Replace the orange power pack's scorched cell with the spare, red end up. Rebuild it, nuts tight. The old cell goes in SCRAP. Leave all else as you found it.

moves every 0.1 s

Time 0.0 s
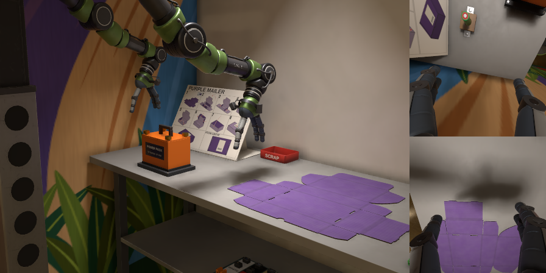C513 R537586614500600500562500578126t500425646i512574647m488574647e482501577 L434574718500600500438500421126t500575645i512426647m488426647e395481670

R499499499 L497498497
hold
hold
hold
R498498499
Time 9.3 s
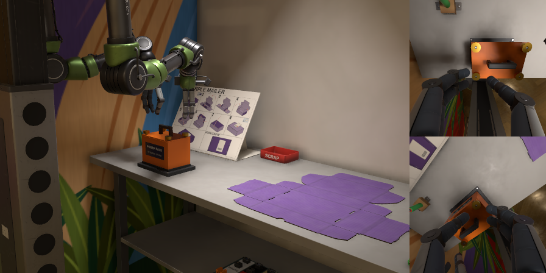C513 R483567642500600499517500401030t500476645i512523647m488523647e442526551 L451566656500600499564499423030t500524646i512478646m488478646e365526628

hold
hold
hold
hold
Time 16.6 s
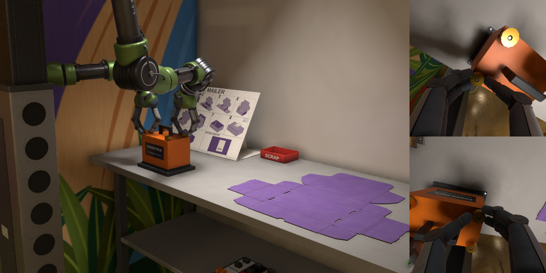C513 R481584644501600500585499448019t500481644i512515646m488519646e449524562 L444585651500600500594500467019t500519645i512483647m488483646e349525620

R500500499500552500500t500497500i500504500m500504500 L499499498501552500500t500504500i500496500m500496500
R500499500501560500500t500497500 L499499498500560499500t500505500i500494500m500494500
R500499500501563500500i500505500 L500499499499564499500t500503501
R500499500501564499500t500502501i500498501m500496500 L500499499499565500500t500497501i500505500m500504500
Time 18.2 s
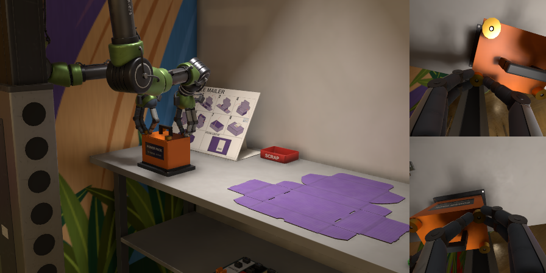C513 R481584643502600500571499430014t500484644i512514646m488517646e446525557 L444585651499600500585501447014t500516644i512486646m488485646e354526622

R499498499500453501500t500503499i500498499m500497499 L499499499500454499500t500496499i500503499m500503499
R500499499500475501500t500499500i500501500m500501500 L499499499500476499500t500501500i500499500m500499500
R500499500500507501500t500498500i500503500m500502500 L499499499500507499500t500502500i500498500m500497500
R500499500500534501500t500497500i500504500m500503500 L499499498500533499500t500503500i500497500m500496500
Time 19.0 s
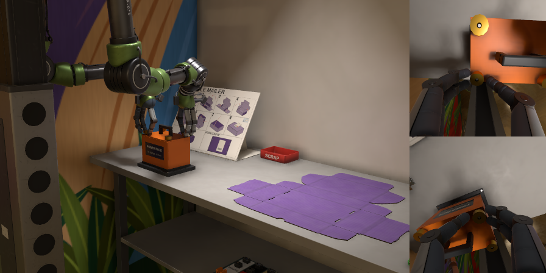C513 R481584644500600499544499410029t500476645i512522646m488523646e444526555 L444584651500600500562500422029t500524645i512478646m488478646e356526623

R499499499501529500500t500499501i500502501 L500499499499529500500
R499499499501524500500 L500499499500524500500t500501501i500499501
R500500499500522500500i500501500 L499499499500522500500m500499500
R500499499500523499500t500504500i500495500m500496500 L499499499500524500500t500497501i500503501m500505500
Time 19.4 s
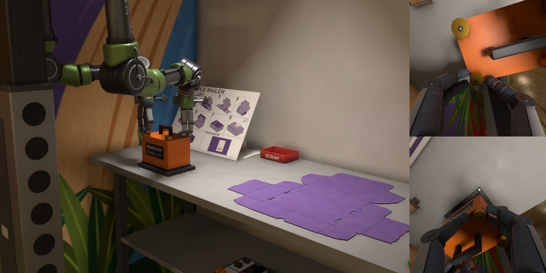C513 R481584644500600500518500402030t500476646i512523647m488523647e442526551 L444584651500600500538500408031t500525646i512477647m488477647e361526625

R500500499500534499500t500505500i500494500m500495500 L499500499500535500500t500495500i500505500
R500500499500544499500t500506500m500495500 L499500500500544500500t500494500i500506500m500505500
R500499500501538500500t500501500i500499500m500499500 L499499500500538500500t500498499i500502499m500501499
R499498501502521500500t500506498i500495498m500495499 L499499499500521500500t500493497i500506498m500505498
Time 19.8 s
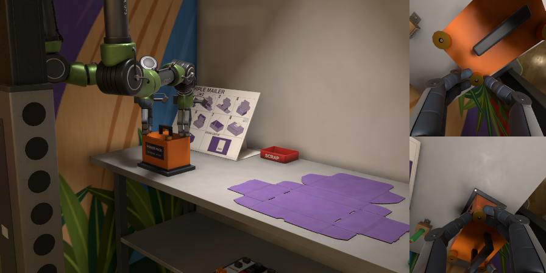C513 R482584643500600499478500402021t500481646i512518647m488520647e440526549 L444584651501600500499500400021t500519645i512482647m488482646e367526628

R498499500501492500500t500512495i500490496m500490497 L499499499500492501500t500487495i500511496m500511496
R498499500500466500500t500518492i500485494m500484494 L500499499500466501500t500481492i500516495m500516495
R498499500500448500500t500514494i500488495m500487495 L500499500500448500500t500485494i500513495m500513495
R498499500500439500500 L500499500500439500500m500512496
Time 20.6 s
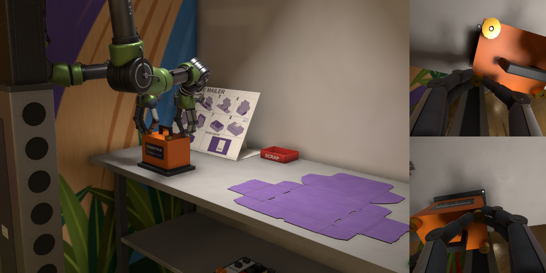C513 R481584644501600500572499430014t500485644i512514646m488517646e446525557 L444584651499600500585501447013t500516644i512485646m488486646e354526622

R499498499500454501500 L499499499500455498500t500486494i500510496m500511496
Rt500512495m500489496 L499499499500473498500t500487495m500510496
Lt500488496i500509497m500509497
Rt500511496i500492497 Lt500489496
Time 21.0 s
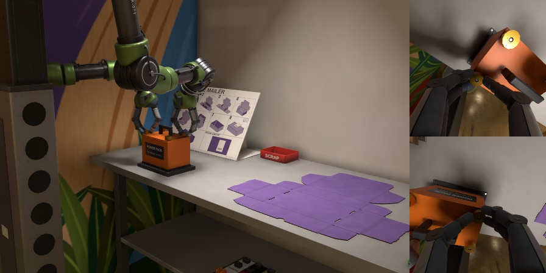C513 R481584644500600500590500456014t500484644i512514646m488517646e450524563 L444584651500600500597500476014t500516644i512485646m488485646e348525620

Rt500507498i500495498m500493498 Li500508497m500508497
Lt500489496
Ri500496498 Lt500490496i500507497m500507497
Rm500494498
Rt500507497
Ri500496499 Lm500508497
R500499498 Lt500489496i500509497
Rt500508497i500495499 Lt500488495m500509497
Rt500509497i500494498m500492498
Rt500511496i500493497m500491497
Rt500512495i500492497
hold
Rt500506498i500496499m500495499 Lt500494498i500504499m500505499
R500499499500499500500t500499500i500501500m500500501 Lt500500501i500501500m500501500
R500499499500509500500t500498500i500502500m500502500 L499499499500509500500t500502500i500499500m500499500
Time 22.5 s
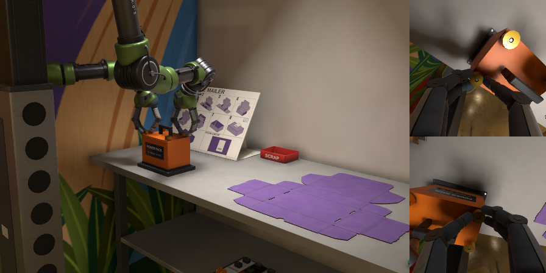C513 R481584643500600500590500456017t500482645i512515646m488518647e450524563 L444584651500600500597500476016t500517645i512484646m488485646e348525620

R500499499500528500500t500498500i500503500m500503500 L499500499500528501500t500502500i500497500m500497500
R500499499500546500500t500497500i500504500m500504499 L499500498500546500500t500503500i500496500m500496500
R500499499501557500500t500495500i500507500m500504499 L500499498500558500500t500504500i500494500m500494500
R499499499501562499500t500495501m500503500 L499499498500563499500t500506500m500495500
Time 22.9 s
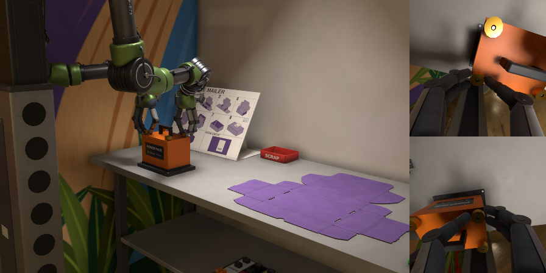C513 R481584643500600499560499420026t500478645i512520646m488522646e446525558 L444585651499600500576501435025t500522645i512479646m488480646e353525621

R499499500501564499500 L500499499499564499500t500504500m500496500
R499499500501565499500t500503501i500496501m500496501 L499499499499565499500t500497501i500504501m500504501
R500499500502565500500i500496500m500495500 L500499499499565500500t500496500i500504500m500504500
R500499501503554499500t500505500i500496500m500494500 L499498499499555500500t500496500i500505500m500505500
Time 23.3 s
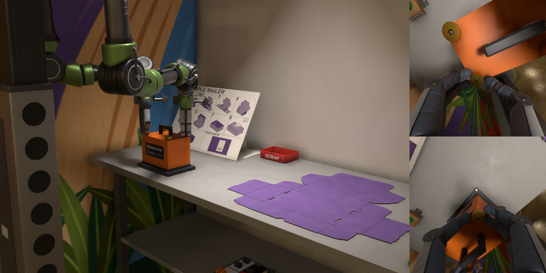C513 R482584643500600498495498400023t500479646i512519646m488519647e441526550 L444585651501600501516500401023t500521645i512481647m488481647e363526627

R499499501502536499500t500503499m500497499 L500498499499536501500t500499500i500501500m500501500
R499498501502508500500t500509497i500493498m500493498 L499499499499508501500t500495499i500504499m500504499
R498499500500479500500t500515494i500488496m500488495 L500499499500478500500t500488496i500510497m500509497
R498499499500456500500t500515494i500488496m500486495 L500500499500456500500t500481492i500516494m500515494
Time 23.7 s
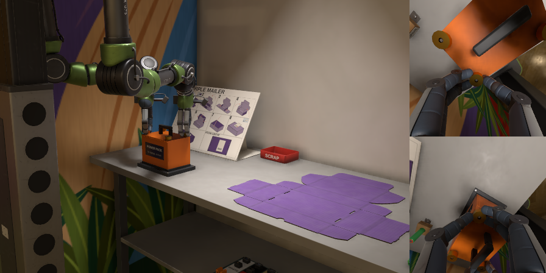C513 R482584643500600499487500401014t500484644i512514645m488517646e440526548 L444585651500600500509500400016t500517644i512483646m488484646e367526628

R498499499500443500500t500511495i500493497m500489496 L500499499500443500500t500483492m500515494
R498498499501437500500t500512495i500494498m500489496 L500499499500437500500t500483493i500515495
R498498499501435501500t500513495i500493498 L500499499500436500500m500513495
R498498499501434501500t500515494i500492498m500488496 L499499500500435499500
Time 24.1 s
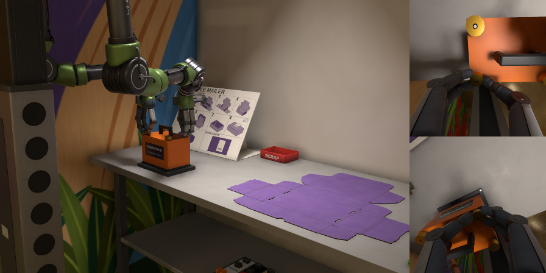C513 R481584643501600499550499414014t500483644i512513645m488516646e443526553 L444585651499600500568501427014t500516644i512484646m488485646e358526624

R499499499500434501500t500516494i500492497 L499499500500435499500t500484493
R499498499500444501500t500508497i500496498m500494498 L499499500500445499500t500492497i500507498m500506498
R499498499500462501500t500499500i500501500m500501500 L499499499500463499500t500499500i500499500m500499500
R500499499500490501500t500498500i500502500m500502500 L499499499500491499500t500501500i500498500m500498500
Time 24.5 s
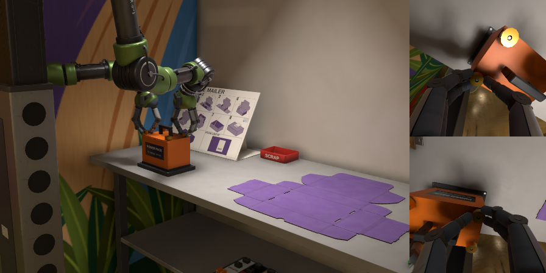C513 R481584643501600500588499453016t500482644i512514645m488517646e449525562 L444584651499600499596500473017t500518645i512483647m488484646e349525620

R500499499500520501500t500498500i500503500m500503500 L499499498500521499500t500502500i500497500m500497500
R500499499500544501500t500497500i500504500m500504500 L499499498500544499500t500503500i500496500m500497500
R500499499500557500500t500497500i500504500m500504500 L499499498500557499500m500496500
R500499499501562500500t500497500 L499499499500563499500t500502500i500496500m500496500
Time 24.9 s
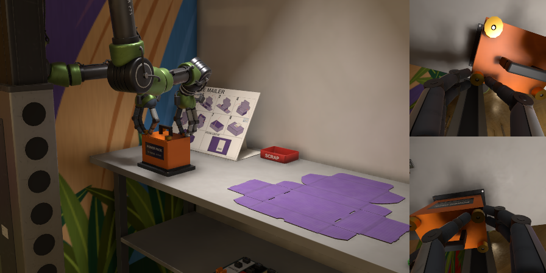C513 R481584643501600499560499420024t500478645i512518645m488521646e446525557 L444585651499600500576500435024t500521645i512479647m488480646e353525621

R500499500501564500500i500504500m500502500 L500499499500565499500t500502500
R499499500502564500500t500503501i500498501m500496500 L500499499499565500500t500497501i500505500m500503501
R499499501502564499500t500503501i500498501 L500499499499565500500t500497501i500505500m500503501
R499499501502554499500t500504501 L499499499499554500500t500497501i500505500m500504501
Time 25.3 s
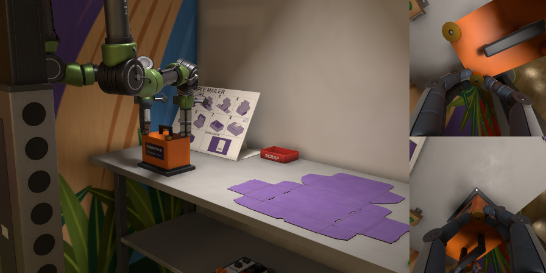C513 R482584643500600499495499400021t500480646i512518646m488518646e441526550 L444585651500600500516500401021t500519645i512482647m488481647e363526627

R499498501502536499500t500502500m500499500 L499498499499536500500t500498499i500502499m500502499
R499498501502509500500t500509497i500494498m500494498 L499499499499508500500t500491497i500507498m500507498
R498499500500479500500t500516493i500488496m500487495 L500499499500479500500t500487494i500511496m500510496
R499499499500456500500t500518492i500486495m500483494 L500499499500456500500t500484493i500514495m500513495
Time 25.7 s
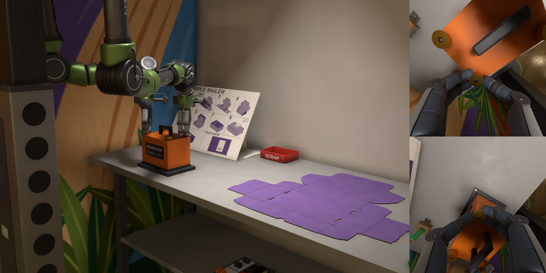C513 R481584643501600499488500401014t500484644i512514645m488517646e440526548 L444585651500600500509500400015t500516644i512484646m488484646e367526628

R498499500500443500500t500511495i500492497m500489496 L500499499500443500500t500486494
R498499499501437500500t500510496i500494498m500490497 L500499500500437500500i500512496m500511496
R498499500501435501500i500494498 L500499500500435500500
R499499499501434501500t500513494i500492497m500489496 L499499500500435500500t500487495i500511496m500510497
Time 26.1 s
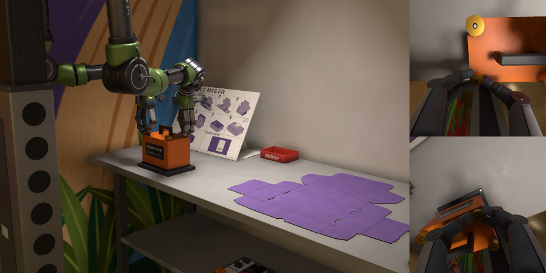C513 R481584643501600499551499414014t500484644i512514645m488516646e443526553 L444585651499600500568501427014t500516644i512485646m488485645e358526624

R499499499500434501500 L499499500500435499500
R499499499500444501500t500507497i500496498m500494498 L499498500500445499500t500493498i500505499m500505499
R499498499500463501500t500500501i500501500m500501500 L499498499500463498500t500499500i500499500m500499500
R499498499500491501500t500499500i500502500m500502500 L499499499500491499500t500501500i500498500m500498500
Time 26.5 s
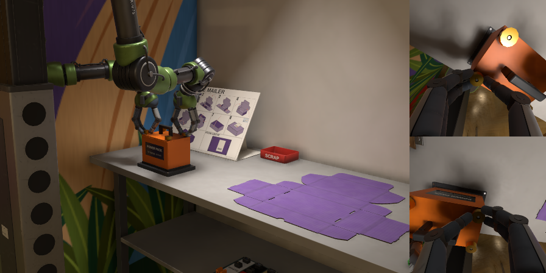C513 R481584643501600500588499453017t500482645i512515645m488517646e449525562 L444584651500600499596500473016t500517645i512484646m488484646e349525620

R500499499500521501500t500498500i500503500m500503500 L499499499500521499500t500502499i500497499m500497499
R500500500500544500500t500497500i500504500m500504500 L499500499500544500500t500503499i500497499m500496499
R500499500500557500500t500496500i500504500 L499499498500557499500t500504500i500495500m500495500
R500499500501562500500 L499499498500562499500t500505501i500495501m500495501
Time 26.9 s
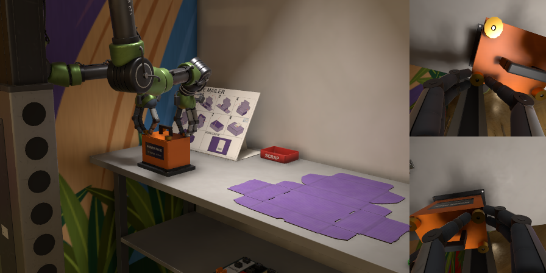C513 R481584643501600499560499420024t500479645i512519645m488521646e446525557 L444585651499600500576501435024t500521644i512480646m488480645e353526622

R500499500501563500500i500504500m500502500 L499499498499564499500
R499499500502564500500t500503501i500498501m500496500 L499499499499565500500t500497501i500504501m500503501
R499499500502564499500t500503501 L500499499499565500500t500496500i500504500
R499498501502554499500t500503501i500497501 L500498499499555500500t500496500i500505500m500504500
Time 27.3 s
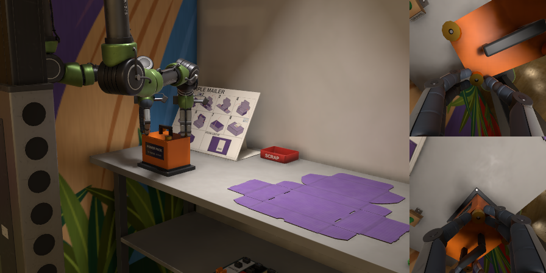C513 R481584643500600498495499400021t500480645i512518646m488519646e441526550 L444585651500600500517500401022t500520645i512481647m488481647e363526627

R499498501502536499500t500501500i500501500m500500501 L499498499499537500500i500502500m500501500
R499498501502509500500t500507498i500496499m500496499 L499499499499508500500t500492497i500507498m500506498
R499500499500479500500t500514494i500490496m500489496 L499500499500478500500t500485494i500512495m500511496
R498500499500456500500t500520491i500484494m500483494 L500500499500455500500t500481491i500517493m500515494
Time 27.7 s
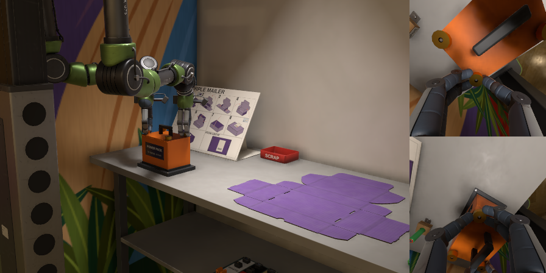C513 R482584643501600500487500401015t500484644i512515645m488517646e440526548 L444585651500600500509500400015t500515644i512483646m488484646e367526628

R498499499500443500500 L500499499500443500500t500486494i500513495m500512496
R498499499500437500500i500489496 L500499500500438500500t500489496i500511497m500510497
R498499499501435501500t500517493m500487495 L500499500500436500500t500487495i500512496m500511496
R498499499501434501500t500516493i500491497 L499499500500435500500t500484493i500514495m500512495
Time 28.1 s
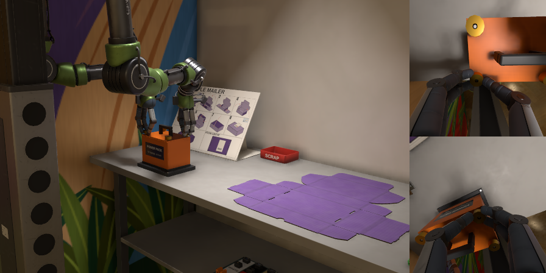C513 R481584643501600499550499414014t500484644i512514645m488516646e444526554 L444585651499600500568501427014t500516644i512484646m488485645e358526624

R499499498500434501500m500488495 L499499500500434499500t500483493m500512495
R499499498500444501500t500508497i500496499m500494498 L499499499500444499500t500491497i500507498m500506498
R499498498500462501500t500501500i500499500m500500501 L499499499500463498500t500499500i500499500m500499500
R500499499500490501500t500499500i500501500m500502500 L499499499500491499500t500501500i500498500m500498500
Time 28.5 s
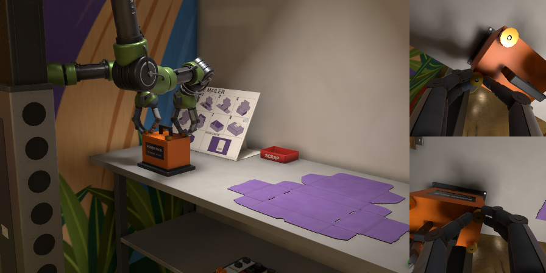C513 R481584643501600500588499453016t500482645i512514646m488517647e449525561 L444584651500600499596500473016t500517644i512483646m488484646e349525620

R500499499500520501500t500498500i500503500m500503500 L498499498500521499500t500503500i500497500m500497500
R500500499500544501500t500497500i500504500m500504500 L498499498500544500500t500503500i500497500m500496500
R500499499500557500500t500497500i500504500m500504500 L499499498500557500500t500503500i500497500
R500499499501562500500i500503500 L500499499500562499500
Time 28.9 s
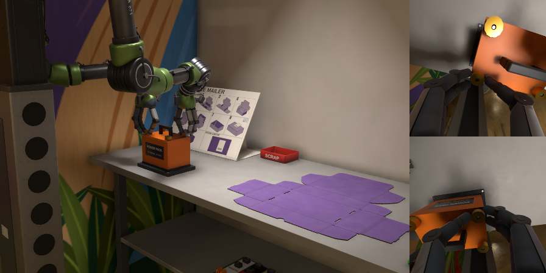C513 R481584643501600499567499426023t500479645i512518646m488521646e446525557 L444585651499600500581501442023t500520644i512480646m488481646e353525621

R500499500501564500500t500498500i500504500 L500499499499564499500
R500499500502564500500t500503501i500498501m500495500 L500499499499565499500t500498501i500504500m500503501
R499499501502564499500m500495500 L499499499499565500500
R499498501502554499500i500497501 L499499499499555500500t500497501m500504501
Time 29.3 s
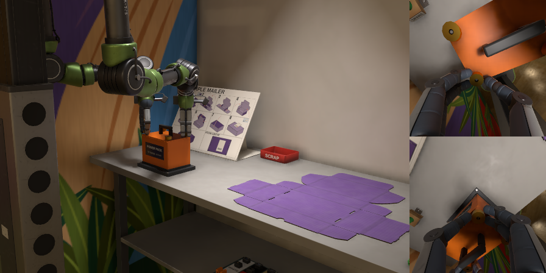C513 R482584643500600498504498400021t500480646i512518646m488519646e441526550 L444585651500600500525500403021t500520645i512482646m488482647e363526627

R499498501502536499500t500503499i500499500 L499499499499536500500t500499500i500501500m500501500
R499498501502519500500t500508497i500495498m500494498 L499499499499519500500t500493497i500506498m500505498
R499499500501508500500t500513494i500490496m500489496 Lt500487494i500511496m500510496
Ri500491497 Lt500487494i500512495m500511495
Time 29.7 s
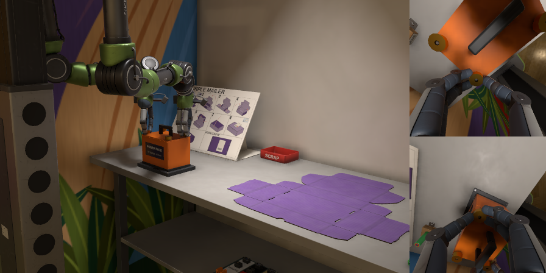C513 R481584643500600500472500404014t500485644i512516646m488517646e440526548 L444585651500600499493499400016t500516644i512482646m488484646e368526629

Rt500508497i500493498 Lm500510496
Rt500509497i500492498 Lt500490496
Rm500490497 Lt500487495i500513495m500510496
Ri500492497 Lt500485494i500515495m500512496
R499499499500490500500t500508497i500493497m500491497 L500498499500489500500t500484493i500516494m500513495
R499499499500471500500 L501498499501471500500t500484493i500517494m500514495
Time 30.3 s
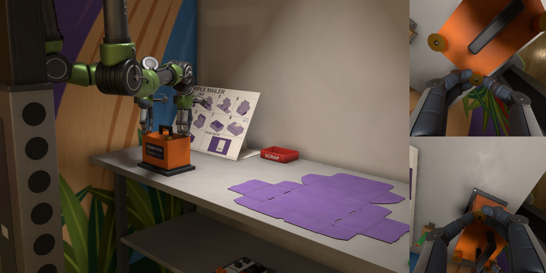C513 R481584643500600500474500404014t500485644i512515646m488517646e440526548 L444585651500600499494499400015t500516644i512483646m488485646e368526629

R499499499500453500500t500507498i500494498m500492498 L501498499501453500500
R499499499500442500500m500493498 L501498499500442500500t500486495i500515495m500511496
R498499499500437500500t500508497 L501498499500437500500t500490496i500511496m500508497
R499499500501435500500t500510496 L501499500499436499500t500490496
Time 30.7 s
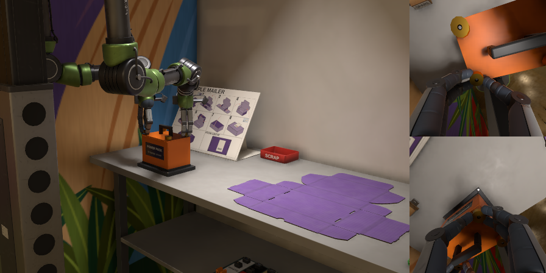C513 R481584643501600499527499404014t500484645i512514646m488516646e442526552 L444585651499600500547501412015t500516644i512483646m488486646e360526625

R499499499501435501500m500493497 L500499500500435499500t500490496m500507497
R499499499500435501500 L500499500500435499500i500510497m500506498
R499499499500445501500t500505498i500497499m500496499 L500498500500446499500t500495499i500505499m500503499
R499499499500463501500t500500501i500500501m500500501 L500498500500464499500t500499500i500499500m500499500
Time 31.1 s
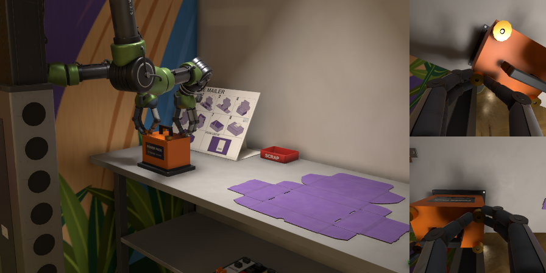C513 R481584643501600500577499436014t500484644i512515646m488516646e448525560 L444585651499600500589501455015t500517644i512484646m488486646e351525621

R500499499500491501500t500499500i500502500m500502500 L499499500500492499500t500501500i500498500m500498500
R500499500500521501500t500497500i500503500m500503500 L499499499500521499500t500502500i500497500m500497500
R500500500500544500500t500496499i500504499m500504499 L499500499500544500500t500503500i500496500m500497500
R500500500500557500500t500495500i500506500m500505500 L499500498500557500500t500503500m500497500
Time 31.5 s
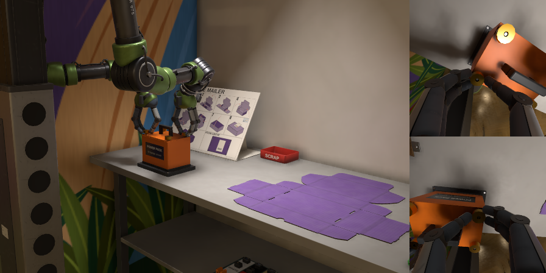C513 R481584643501600500578499437021t500480645i512517646m488519646e448525560 L444584651499600500590500456021t500520645i512480646m488482646e351525621

R500500499500562500500t500496500 L499499498500563499500i500497500m500496500
R500499499501564500500t500497501i500504501 L500499498500565499500t500502500i500498500m500496500
R500499500501564500500t500503501i500497501m500496500 L500499499499565499500t500497501i500505500m500503501
R499499500502564499500 L500499499499565500500i500505500m500504501
